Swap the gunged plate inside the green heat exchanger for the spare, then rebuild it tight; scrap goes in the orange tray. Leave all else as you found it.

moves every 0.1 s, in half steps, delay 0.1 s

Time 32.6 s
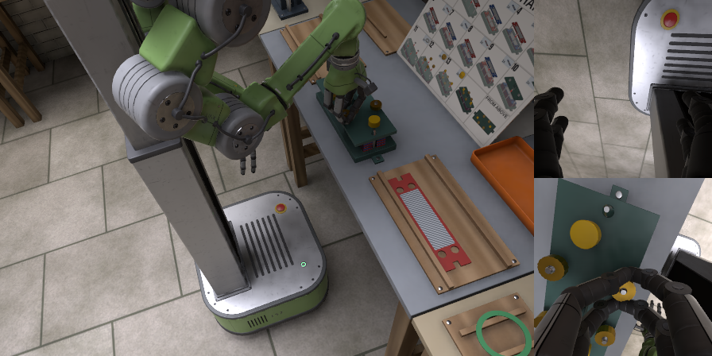C552 R521680433500600500426500432000t520503642i518509647m482500643r482493646e463633385 L439770489473596505527512405126t518574647i518426647m482426647r482574647e408650486

R501498498500380500500r500546460e500500500
R501500498500380500500r500546459e500500500
R501500498500380500500e500500500
R501498498500378500500e500498500
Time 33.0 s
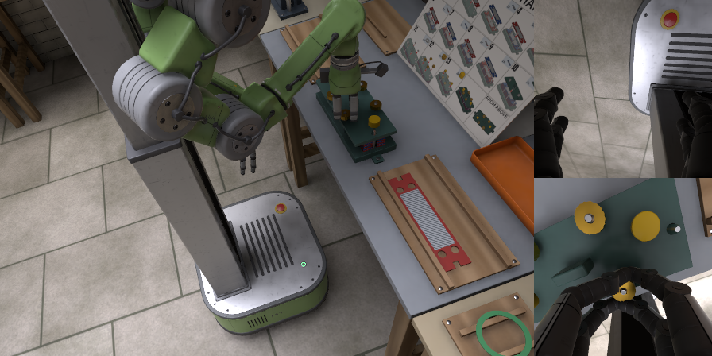C552 R521680433500600500504500400000t520503642i518509647m482500643r482492647e463633385 L439770489473596505527512405126t518574647i518426647m482426647r482574647e407650486

R501498498500378500500e500500500
R501500498500388500500t499525481m500462467r500546460
R500500500500428500500t499517489i500462472m500471479r500537473
Rt499498499i500484490m500494496r500515491
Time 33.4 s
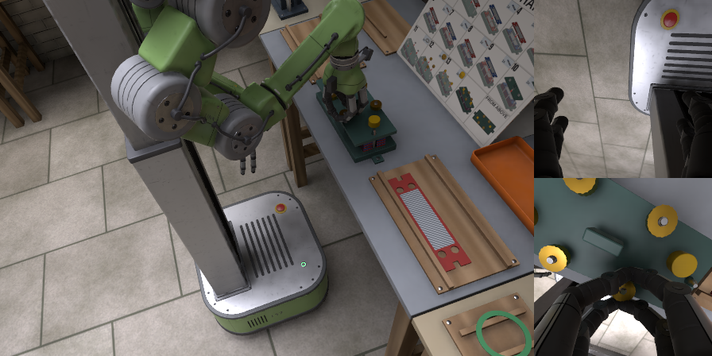C552 R521680433500600500575500434000t520503642i518509647m482500643r482492647e463633385 L439770489473596505527512405126t518574647i518426647m482426647r482574647e407650486

Rt499485504i500502499m500512503r500496499
R502498501500500503500t499483505i500506500m500515504r500492500
R500498500t499486505i500508501m500514504r500492501
R500500500500500500500t499492502i500506501m500511503r500494501
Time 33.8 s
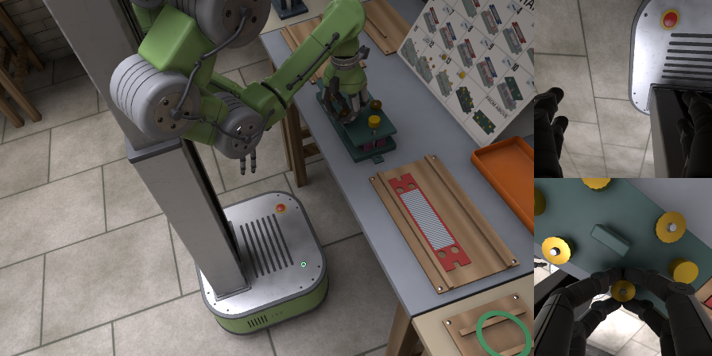C552 R521680433499600500579500438006t519489646i518511646m482509645r482489646e463632385 L439770489473596505527512405126t518574647i518426647m482426647r482574647e407650486

Rt499498501i500502501r500498501
Rm500501500
Rt500501500m500499500
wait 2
R500492500500548500500m500499500
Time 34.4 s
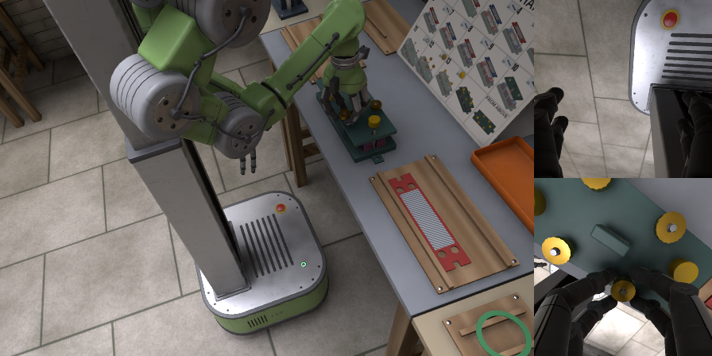C552 R521680433500600500579500438013t518485647i518515647m482515647r482485647e463632385 L439770489473596505527512405126t518574647i518426647m482426647r482574647e407650486

R500486500500596500500
R501490498500620500500
R501496498500620500500
R500500500500620500500
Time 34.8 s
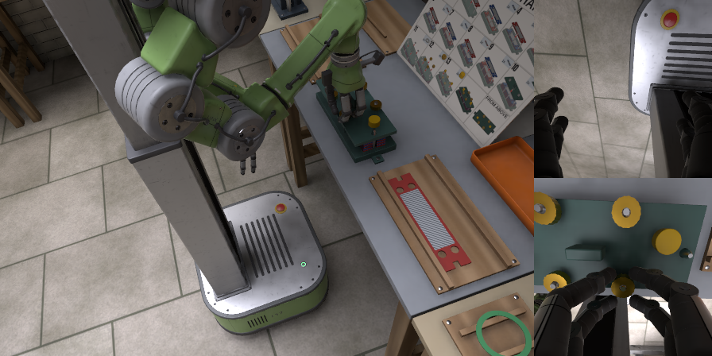C552 R521678433500600500524500403013t518485647i518515647m482515647r482485647e464634385 L439770489473596505527512405126t518574647i518426647m482426647r482574647e407650486

R500500500498620499500
R500500500500620500500
R500500500500620500500e505512504
R500500500500622500500e502502501
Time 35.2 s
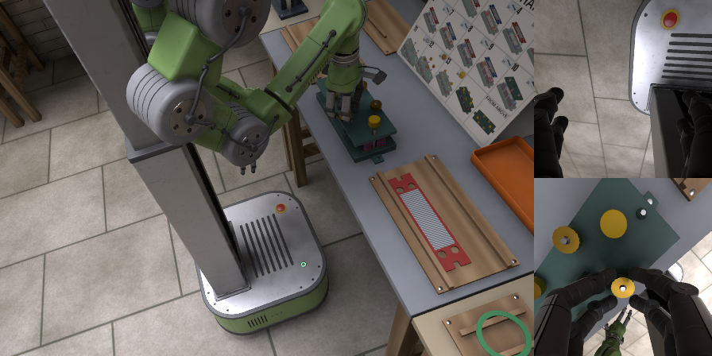C552 R521678433500600500433500425013t518485647i518515647m482514647r482485647e465640386 L439770489473596505527512405126t518574647i518426647m482426647r482574647e407650486

R500500500500620500500e502498501
R500500500500620500500e502500501
R500500500500620500500e502500501
R500500500500620500500e502500501
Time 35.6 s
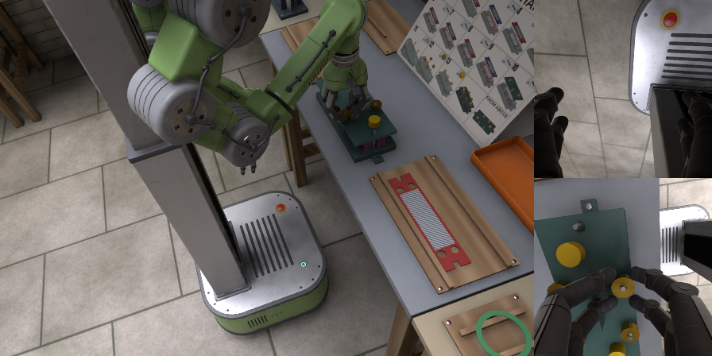C552 R521678433500600500400500492013t518485647i518515647m482514647r482486647e465640386 L439770489473596505527512405126t518574647i518426647m482426647r482574647e407650486

R500500500500620500500e500500500
R500500500500620500500e502500501
R500500500500620500500e500498500
R500500500500622500500e500498500
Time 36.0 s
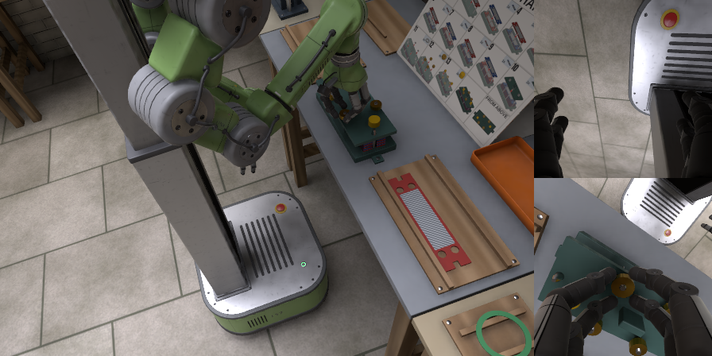C552 R521678433500600500429500571013t518485647i518515647m482514647r482486647e465640386 L439770489473596505527512405126t518574647i518426647m482426647r482574647e407650486

R500500500500620500500e500500500
R501500498500620500500e500502500
R501500498500620500500e500500500
R500500500500620500500e498500499
